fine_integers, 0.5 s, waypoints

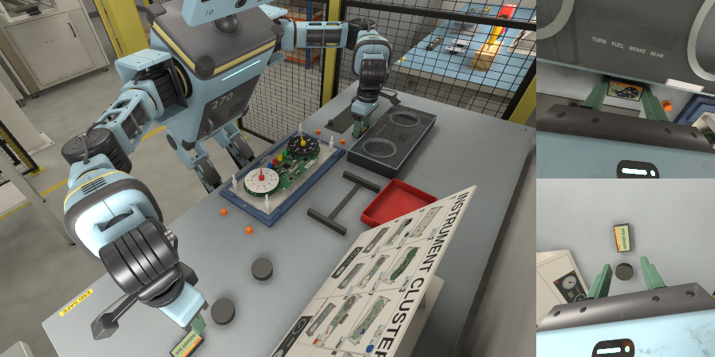R 583 -576 76, 0 2 -100, -99 -13 -1, 50. L 512 207 1, 0 -1 -100, 1 -100 1, 57. Base. Camera 847 -611 596, -51 51 -69, 75 65 -6
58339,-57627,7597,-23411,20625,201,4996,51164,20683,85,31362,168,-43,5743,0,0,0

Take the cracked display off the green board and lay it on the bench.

59324,-60605,7375,-22099,22229,27,4996,51183,20692,-104,31360,177,-70,4756,-4,-1,0
